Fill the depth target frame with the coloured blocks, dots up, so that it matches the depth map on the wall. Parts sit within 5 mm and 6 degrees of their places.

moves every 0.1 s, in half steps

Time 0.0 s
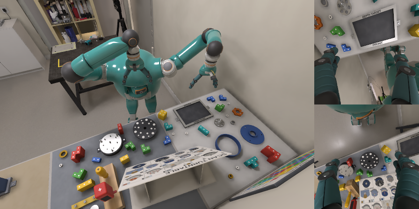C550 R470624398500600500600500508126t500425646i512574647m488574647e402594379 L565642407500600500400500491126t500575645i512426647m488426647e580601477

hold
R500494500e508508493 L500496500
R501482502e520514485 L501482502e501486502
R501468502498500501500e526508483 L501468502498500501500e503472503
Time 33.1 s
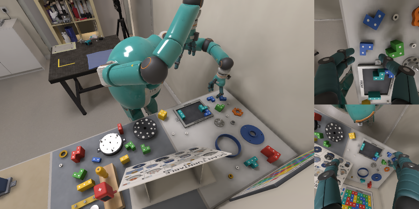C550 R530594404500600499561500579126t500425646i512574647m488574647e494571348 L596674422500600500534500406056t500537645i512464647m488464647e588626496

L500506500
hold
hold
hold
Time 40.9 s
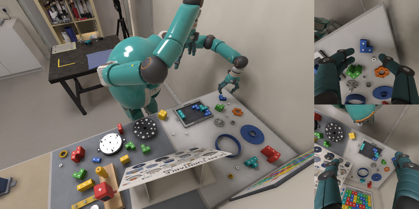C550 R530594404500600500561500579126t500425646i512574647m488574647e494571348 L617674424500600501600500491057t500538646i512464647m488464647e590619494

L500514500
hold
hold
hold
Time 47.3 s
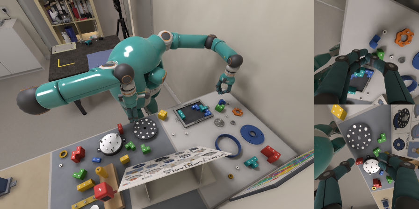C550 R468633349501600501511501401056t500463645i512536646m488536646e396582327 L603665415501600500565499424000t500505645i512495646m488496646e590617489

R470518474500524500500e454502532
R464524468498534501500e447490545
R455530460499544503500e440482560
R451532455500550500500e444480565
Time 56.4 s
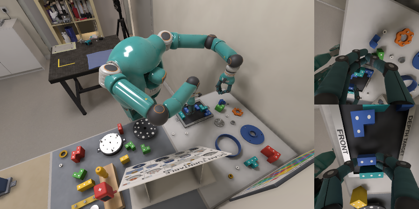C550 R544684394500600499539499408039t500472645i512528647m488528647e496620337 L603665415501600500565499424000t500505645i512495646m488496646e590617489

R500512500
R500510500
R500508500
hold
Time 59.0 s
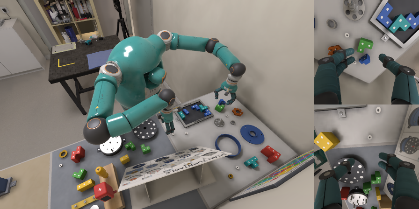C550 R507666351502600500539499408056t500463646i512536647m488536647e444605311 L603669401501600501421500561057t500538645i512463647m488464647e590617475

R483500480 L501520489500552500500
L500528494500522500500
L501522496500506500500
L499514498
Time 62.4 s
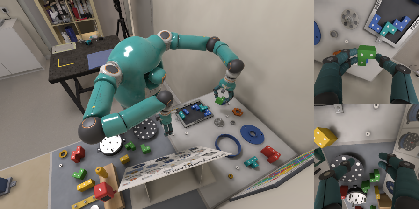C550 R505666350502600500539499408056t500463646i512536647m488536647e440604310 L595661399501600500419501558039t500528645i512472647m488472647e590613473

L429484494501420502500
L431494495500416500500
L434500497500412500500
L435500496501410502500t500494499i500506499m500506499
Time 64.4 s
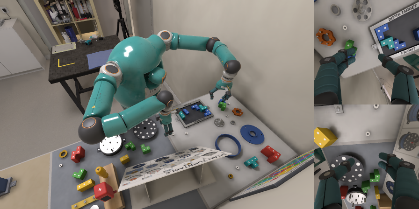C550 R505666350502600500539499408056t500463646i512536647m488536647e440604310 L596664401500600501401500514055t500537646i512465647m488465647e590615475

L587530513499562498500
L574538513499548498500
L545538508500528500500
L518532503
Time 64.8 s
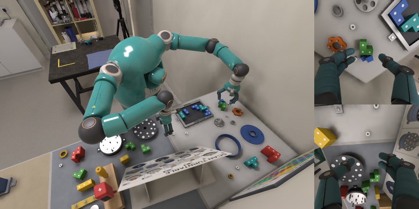C550 R505666350502600500539499408056t500463646i512536647m488536647e440604310 L608672404499600501409499542056t500537646i512464647m488464647e590617476

L503522501499502498500
L500512500
hold
L500502500
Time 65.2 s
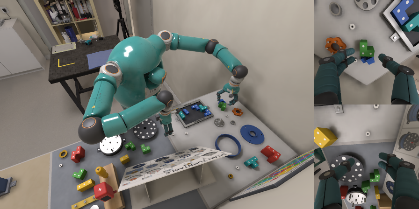C550 R505666350502600500539499408056t500463646i512536647m488536647e440604310 L609674404500600501409500542056t500537646i512464647m488464647e590619476

hold
hold
L500516500t500498499i500502499m500502499
L500532500t500495499i500504499m500504499
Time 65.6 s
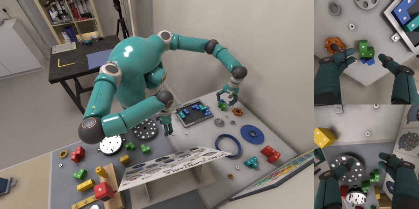C550 R505666350502600500539499408056t500463646i512536647m488536647e440604310 L609677404501600501409500542054t500536645i512465647m488465647e590619476

L498534501t500498500i500502500m500502500
L500524500i500499500
L500516500t500502500i500499500m500499500
L500510500t500501500
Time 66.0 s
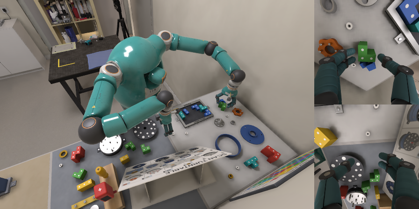C550 R505666350502600500539499408056t500463646i512536647m488536647e440604310 L609682404500600501409500542052t500535645i512466646m488466647e589622476

hold
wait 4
L500504500t500495500i500505500m500505500
L500506500
Lt500495500
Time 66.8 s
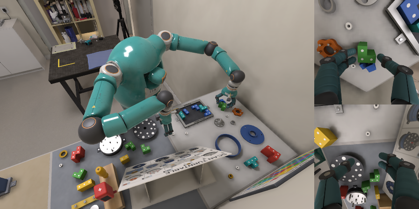C550 R505666350502600500539499408056t500463646i512536647m488536647e440604310 L609683404500600501409500542047t500533645i512469646m488468646e589623476

Lt500495500i500505500m500505500
Lt500495500i500505500m500505500
Lt500495500i500505500m500505500
Lt500498500i500501500m500501500
L500496500t500494498i500504499m500504499
L500474500t500490497i500507498m500507498
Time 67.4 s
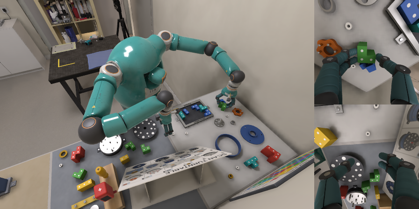C550 R505666350502600500539499408056t500463646i512536647m488536647e440604310 L609682404500600501409500542040t500529646i512472647m488472647e589622476

L497446499t500489497i500509498m500508498
L487414498500498500500t500488497i500510498m500509498
L470400497500494500500i500509498
L434420492500484500500
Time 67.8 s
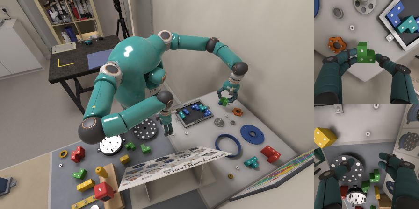C550 R505666350502600500539499408056t500463646i512536647m488536647e440604310 L605666403501600500408501540039t500528645i512472647m488472646e590615477

L401456489501472502500t500489497
L386484487501464502500
L384494488501458502500
L384500488501456502500
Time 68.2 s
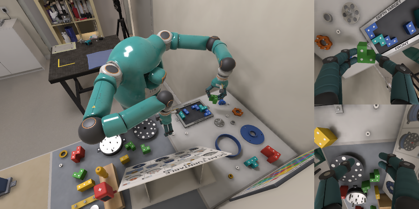C550 R505666350501600500539499408056t500463646i512536647m488536647e440604310 L583661401501600500401501516039t500528645i512472647m488472646e590613475

L386500487501454502500
L386500487501452502500
L386500487501452502500
L384500488500456500500
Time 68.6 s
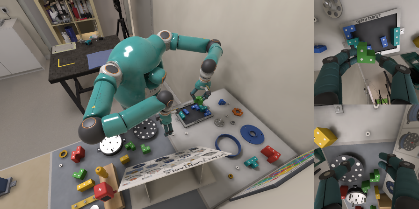C550 R505666350502600500539499408056t500463646i512536647m488536647e440604310 L558661398501600500402501482039t500528645i512472647m488472646e588615466

L384504488500462500500
L398522490501470502500
L417540492501478502500
L452544495501488502500
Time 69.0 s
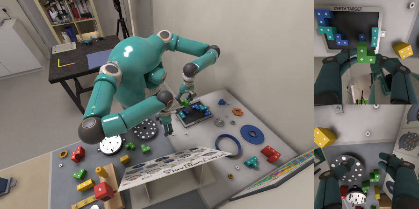C550 R505666350502600500539499408056t500463646i512536647m488536647e440604310 L537665396501600500408501461039t500528645i512472647m488472646e584618453

L480536498
L497524499
L500514500
L502506499
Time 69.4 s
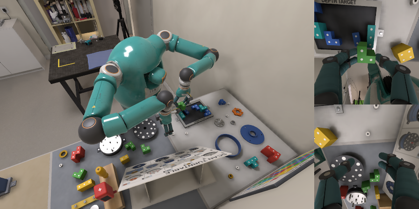C550 R505666350502600500539499408056t500463646i512536647m488536647e440604310 L534671395501600500409501459039t500528645i512472647m488472646e583622451

hold
hold
hold
hold
L499506503501498497500
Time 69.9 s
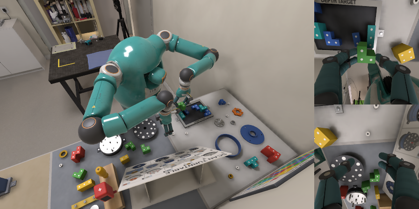C550 R505666350502600500539499408056t500463646i512536647m488536647e440604310 L535671395501600500409501459039t500528645i512472647m488472646e583622452

L499512503501498496500
L498512501
L500510500
L497516499500498500500
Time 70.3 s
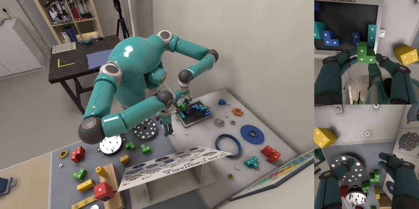C550 R505666350502600500539499408056t500463646i512536647m488536647e440604310 L534674395503600501409503458039t500528645i512472647m488472646e582623451

L497522497
L497520497
L497512499
hold
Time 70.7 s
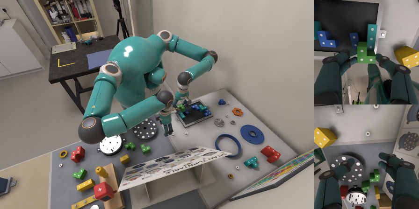C550 R505666350502600500539499408056t500463646i512536647m488536647e440604310 L534677395503600501410503457038t500528645i512473646m488472646e582625451

L500506500
hold
hold
L500484500
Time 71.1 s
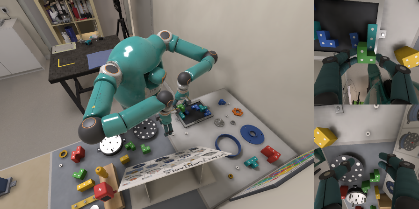C550 R505666350502600500539499408056t500463646i512536647m488536647e440604310 L534677395503600501410503457038t500528645i512473646m488473646e582625451

L500468500
L500472500500500500500
hold
L500498500
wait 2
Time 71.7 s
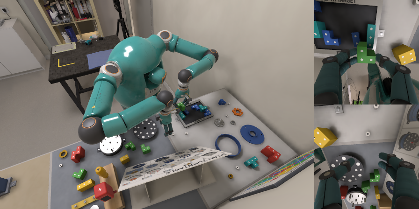C550 R505666350502600500539499408056t500463646i512536647m488536647e440604310 L534673395503600501410503457039t500528645i512472646m488472646e582622450

L500478500
R500500500500498500500 L504456499500498500500
L524440490500494500500e508446504
L547440482500488500500e511432513
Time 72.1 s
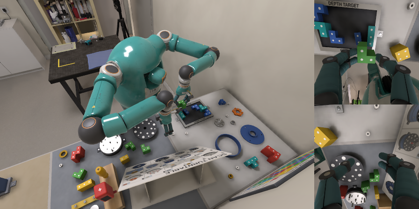C550 R505666350502600500540499408056t500463646i512536647m488536647e440604310 L536665394503600501410503456039t500528645i512472646m488472646e583616450

L574448475500482500500
R503500503 L593460475500476500500
R520502521 L603470474500472500500
R541502541500502500500 L602472472500470500500
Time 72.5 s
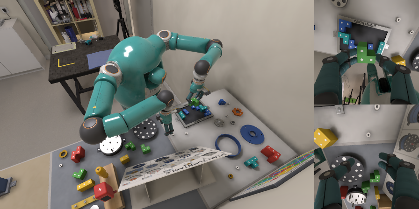C550 R507666351502600500540499408056t500463646i512536647m488536647e443605310 L554655389502600501419503441039t500528645i512472646m488472646e585608455

R566502565 L593470469500472500500
R584502582500500500500 L580466467499476498500
R592504594500498500500 L558468472499480498500
R593504596500498500500e630508556 L537476479499486498500
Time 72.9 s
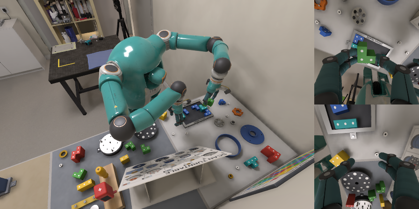C550 R523666368501600500540499408056t500463646i512536647m488536647e468609316 L571648383501600502431502427039t500528645i512472646m488472646e584604454

R587506591 L518486490
R580508581499498498500
R556514560
R532514534
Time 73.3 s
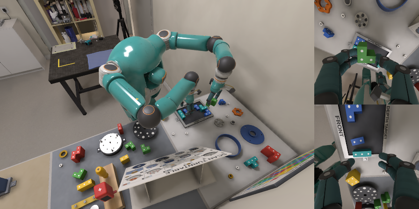C550 R539668385500600499541499409056t500463646i512536647m488536647e489611329 L573646382502600502433503426039t500528645i512472646m488472646e584603453

R513514513
R503512503
hold
hold
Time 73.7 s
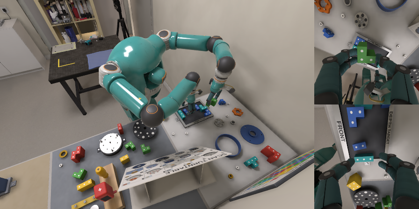C550 R541671387501600499541499409056t500463646i512536647m488536647e490612330 L573646382502600502433503426039t500528645i512472646m488472646e584603453

hold
R498518501
R496534501
R498540501
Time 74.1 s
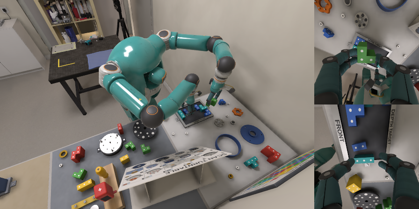C550 R541674387501600499541499409056t500463646i512536647m488536647e490614330 L573647382502600502433503426039t500528645i512472646m488472646e584603453

R500538500
R500538500
R500538500
R500538500
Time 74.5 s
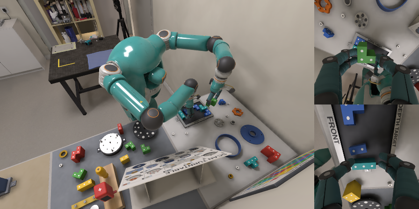C550 R541682387501600499541499409056t500463646i512536647m488536647e490619331 L573646382502600502433503426039t500528645i512472646m488472646e584603453

R500536500
R503522501
R504508505
R506500506
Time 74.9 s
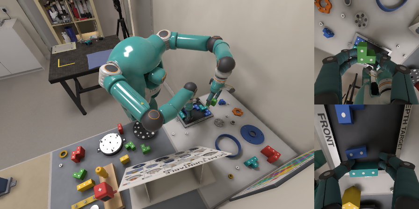C550 R541687387501600500541499409056t500463646i512536647m488536647e490622331 L573646382502600502433503426039t500528645i512472646m488472646e584603453

R506500504
hold
hold
R499496498
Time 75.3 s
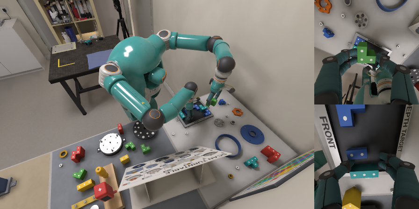C550 R542687388501600500541499409056t500463646i512536647m488536647e491622332 L573646382502600502433503426039t500528645i512472646m488472646e584603453

R497490499
R494474496
R492454494
R495430497
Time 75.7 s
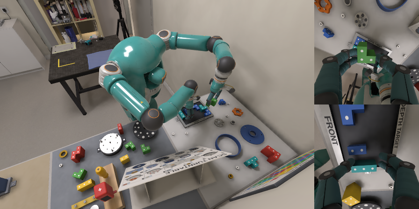C550 R541682387501600500541499409056t500463646i512536647m488536647e490619331 L573647382502600502433503426039t500528645i512472646m488472646e584603453

R497420499
R500446500
hold
hold
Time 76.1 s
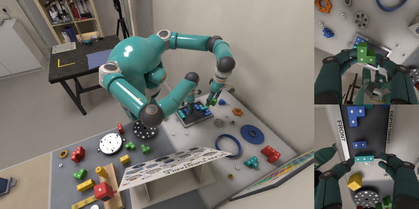C550 R540671387501600500541499409056t500463646i512536647m488536647e490612330 L573647382502600502433503426039t500528645i512472646m488472646e584603453

R500500500
hold
hold
hold
R486488484
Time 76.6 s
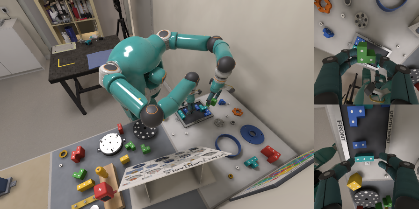C550 R540671387501600499541499409056t500463646i512536647m488536647e490612330 L573646382502600502433503426039t500528645i512472646m488472646e584603453

R467476465
R441478435
R419488415 L496502499500502500500
R408494402 L475508508500506500500
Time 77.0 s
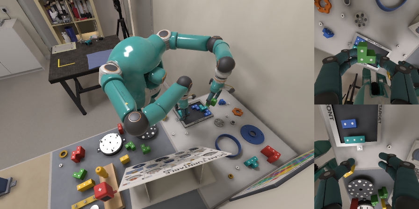C550 R527667372502600499541499409056t500463646i512536647m488536647e476610320 L572647382502600501432502426039t500528645i512472646m488472646e584603453

R408496400 L449518519500510500500
R410496406501500502500 L422528530501520502500
R416496412 L401536537501532502500
R434498429e397476488 L391540540499538503500
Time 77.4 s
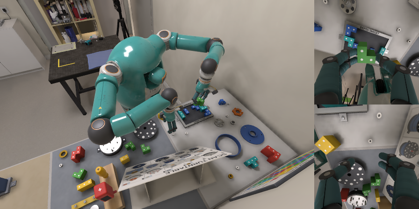C550 R508666352502600500541499409056t500463646i512536647m488536647e447607311 L554653388502600501420502440039t500528645i512472646m488472646e585607455

R455498452 L391542540499538503500
R477498476 L403556537501532502500
R493500492 L422566530501524502500
L453560518501514502500
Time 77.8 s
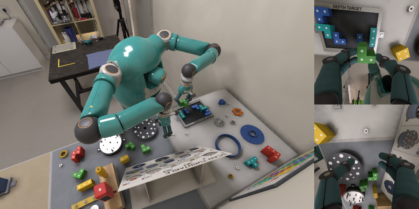C550 R504666347501600500541499409056t500463646i512536647m488536647e437604310 L536666395502600500409502458039t500528645i512472646m488472646e583614452

L481544506
L496528501
L500516500
hold
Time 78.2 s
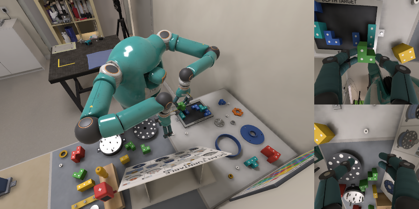C550 R504666347501600500541499409056t500463646i512536647m488536647e437604310 L534671395501600500409501459039t500528645i512473646m488472646e583618452

hold
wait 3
L501502497502500499500
L501502497504500499500
L499506498503500497500
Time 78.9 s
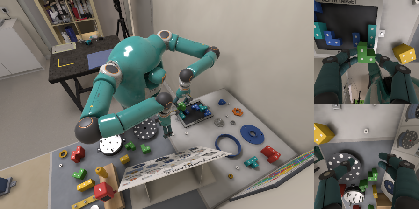C550 R504666347501600500541499409056t500463646i512536647m488536647e437604310 L535672395502600502409502459039t500528645i512473646m488472646e583618451

L500510500
L500516500
L500522500
L500524500
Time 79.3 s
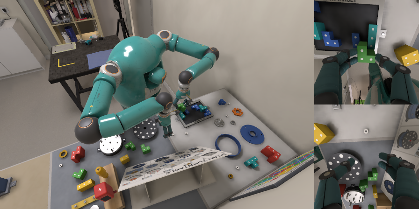C550 R504666347501600500541499409056t500463646i512536647m488536647e437604310 L535675395503600502409504459039t500528645i512473646m488472646e582620451

L500524500
L498522501
L498518501
L498512501
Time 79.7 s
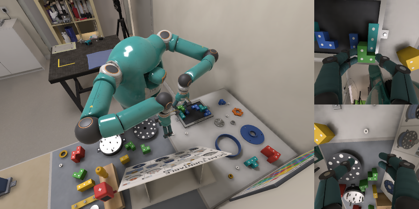C550 R504666347501600500541499409056t500463646i512536647m488536647e437604310 L535680395503600502409504459039t500528645i512473646m488472646e582623451

L500508500
hold
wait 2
L500500500t500494499i500505499m500504499
L500502500t500501500i500501500m500501500
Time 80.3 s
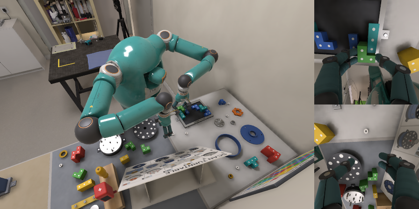C550 R504666347501600500541499409056t500463646i512536647m488536647e437604310 L535681395503600502409504459039t500529646i512472646m488472646e582623451

Lt500502500i500498500m500498500
L500494500t500502500i500497500m500497500
L500470500t500503500i500496500m500496500
L500446500t500507500i500493500m500493500
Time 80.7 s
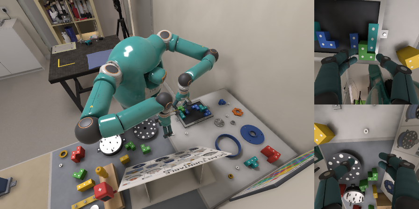C550 R504666347501600500541499409056t500463646i512536647m488536647e437604310 L535677395503600502409503459045t500532646i512469647m488469646e582622451

R500500500 L500438500499500503500
L501444502497500503500
L500466500
hold
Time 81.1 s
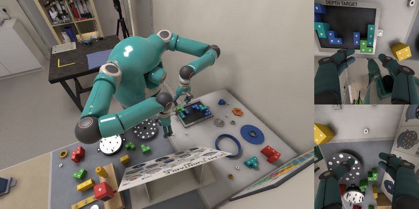C550 R504666347501600500541499409056t500463646i512536647m488536647e437604310 L534667395501600500409501459056t500537646i512464647m488464646e583616451

hold
L500500500
B500500499
B502501492
B506502479
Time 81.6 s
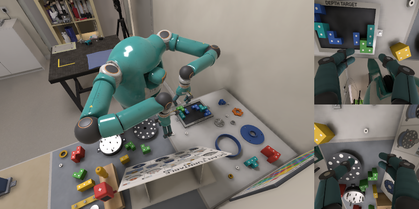C550 R503666347501600500540499408056t500463646i512536647m488536647e437604311 L534667395501600501409502459056t500537646i512464647m488464646e583616450

B510504464
B514505450
B517506440
B519506432
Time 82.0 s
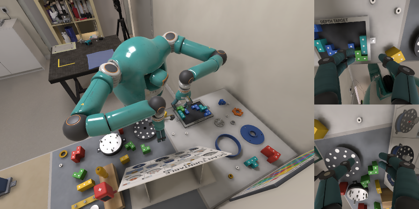C550 R495666341501600499527499404056t500463646i512536647m488536647e424604314 L532667384502600500404502472056t500537646i512464647m488464646e589616432

B520506428
B520506427
B519506430
B517506436
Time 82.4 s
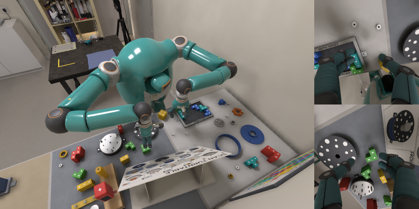C550 R481666333501600499506499400056t500463646i512536647m488536647e406604322 L526667367502600500400502494056t500537646i512464647m488464646e591616403

B515505445
B512504457
B508503472
B503501487
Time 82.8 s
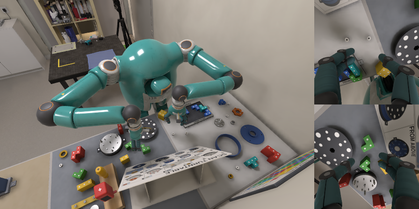C550 R471666330501600499492499400056t500463646i512536647m488536647e395604330 L521668358502600500400502507056t500537646i512464647m488464646e590616384

hold
hold
hold
hold
